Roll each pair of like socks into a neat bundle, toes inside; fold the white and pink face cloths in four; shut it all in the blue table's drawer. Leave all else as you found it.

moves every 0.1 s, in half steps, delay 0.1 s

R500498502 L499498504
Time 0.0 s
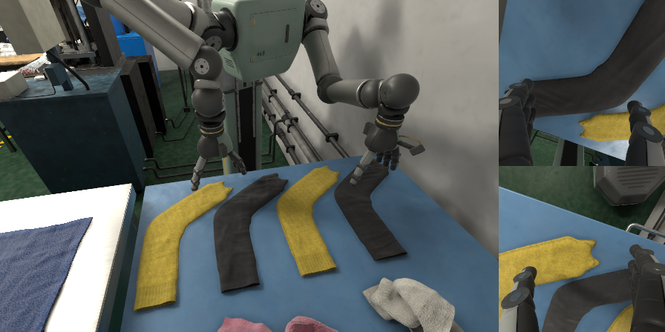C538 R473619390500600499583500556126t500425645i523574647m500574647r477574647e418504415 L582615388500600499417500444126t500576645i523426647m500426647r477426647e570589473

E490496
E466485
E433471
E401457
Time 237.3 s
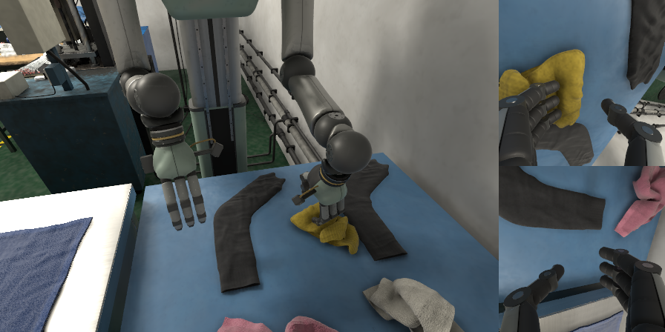C538 R466598337514593465534462414050t500465645i523532646m500533647r477533646e415568434 L537621364494594534453467582058t500537645i523462647m500461647r477464647e531562435

L498500508494500501500i500501500
L499500506494500501500
L497504505484500497500
L496508507475500495500
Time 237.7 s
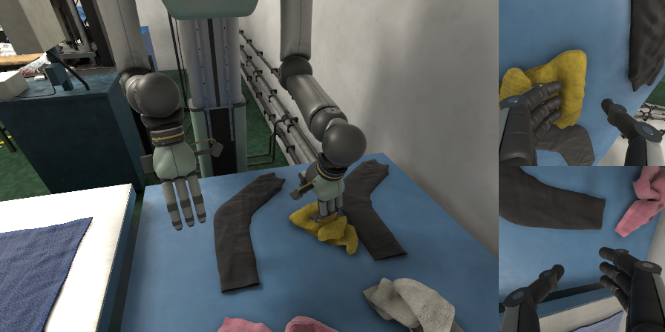C538 R466598337514593465534462414050t500465645i523532646m500533647r477533646e415568434 L537621365495596528453473584056t500537645i523464647m500464647r477464647e530564441

L498510512468500495500
L498510510464500495500
L498510510462500494500
L498510508462500494500
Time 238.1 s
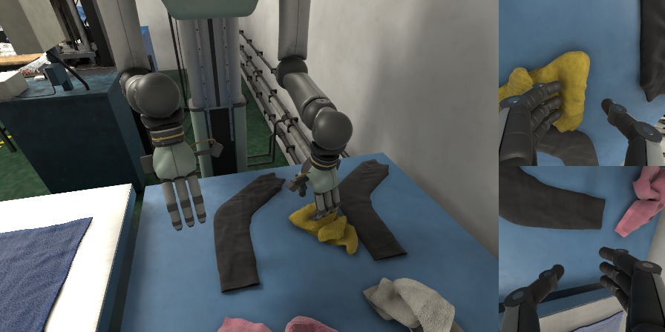C538 R466598337514593465534462414050t500465645i523532646m500533647r477533646e415568434 L536623366499600504452496588056t500537645i523464647m500464647r477464647e530568456

L499512506464500495500
L499512506464500495500
L501510504467500493500
L499508504473500494500
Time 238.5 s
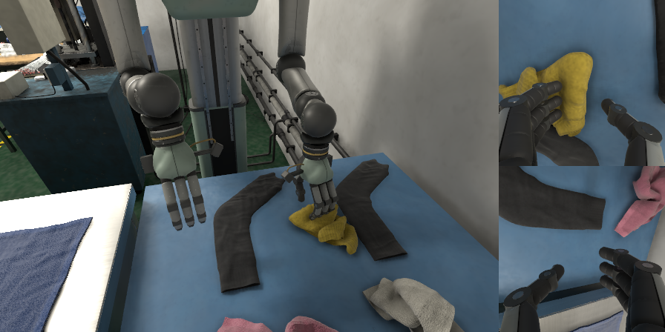C538 R466598337514593465534462414050t500465645i523532646m500533647r477533646e415568434 L536626367503597478453521586056t500537645i523464647m500464647r477464647e533568472

L499504504484500499500
hold
Lt500501500
hold
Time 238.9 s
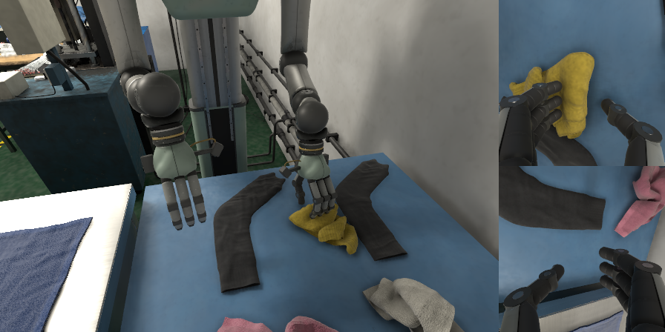C538 R466598337514593465534462414050t500465645i523532646m500533647r477533646e415568434 L536626367505595468453531583056t500537645i523464647m500464647r477464647e534568476

L500500500498500500500t500498500i500502500m500503500r500502500
L502498500488500498500t500494500i500506500m500506500r500506500e506498518
L502496500478500495500t500491500i500509500m500509500r500509500
L502496500475500495500t500489500i500511500m500511500r500511500
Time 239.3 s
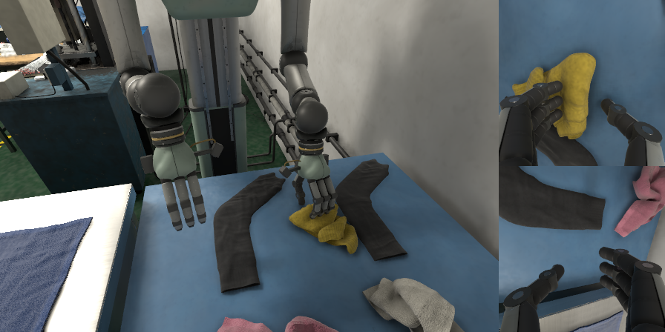C538 R466598337514593465534462414050t500465645i523532646m500533647r477533646e415568434 L537626366506593463454535581050t500534645i523467647m500467647r477467647e536567480

L502496498475500495500t500488500i500512500m500512499r500512500
L503496495476500497500t500488500i500512500m500513500r500512500
L506498493480500498500t500488500i500512500m500513500r500512500
L506498491488500498500t500496500i500502500m500502500r500502500
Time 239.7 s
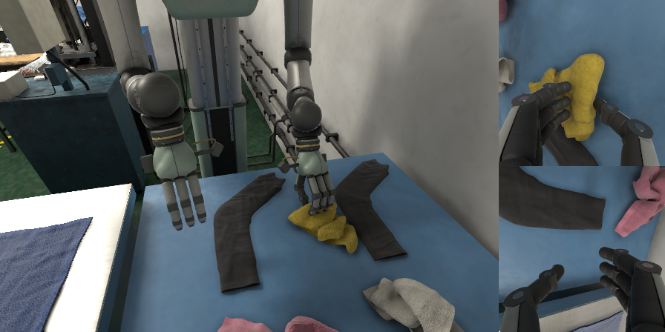C538 R466598337514593465534462414050t500465645i523532646m500533647r477533646e415568434 L538625365508584447455551573025t500522645i523480647m500480647r477480647e540566486

L506500491494500499500t500489496i500506498m500506498r500506498
L504502491500500500500t500480492i500511496m500511496r500511496
L503504495504500501500t500476489i500514495m500515495r500515495
L503502496502500500500
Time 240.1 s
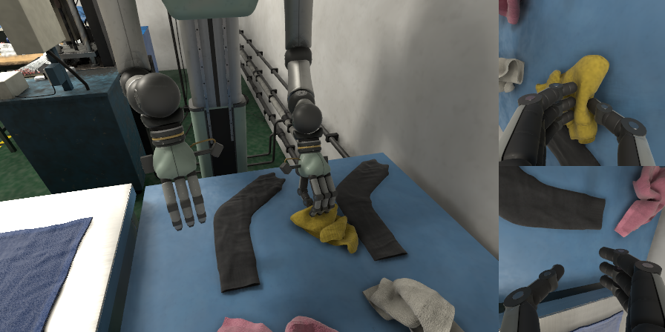C538 R466598337514593465534462414050t500465645i523532646m500533647r477533646e415568434 L539626362509583444455553572010t500512643i523488645m500485646r477486646e540566484

L503500496496500499500i500509497
L502500498492500498500m500514495r500511496
L500502500488500498500
L500502500484500497500t500481491
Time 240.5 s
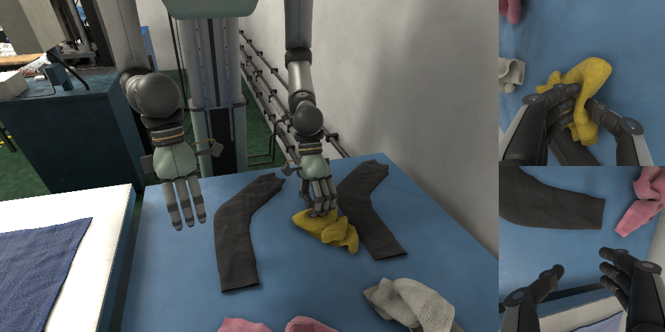C538 R466598337514593465534462414050t500465645i523532646m500533647r477533646e415568434 L540626361509581442455556570010t500512643i523490645m500485647r477488646e540566485

L500502500480500496500i500509497
L502502500472500496500
L502502500468500495500
L502502502480500496500
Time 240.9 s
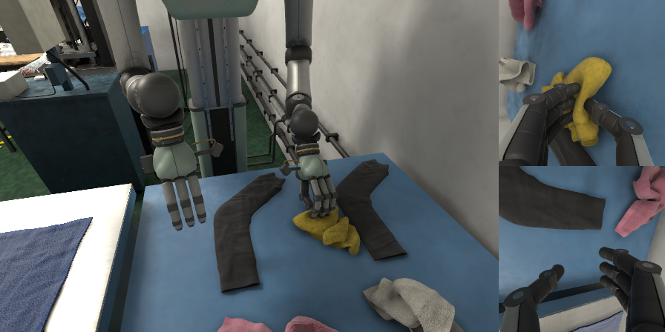C538 R466598337514593465534462414050t500465645i523532646m500533647r477533646e415568434 L540626361512569429457568559009t500511643i523490646m500484647r477487646e541564491

L500500500492500498500
Lt500483492
Lr500511496
Lt500484492i500508496m500514495
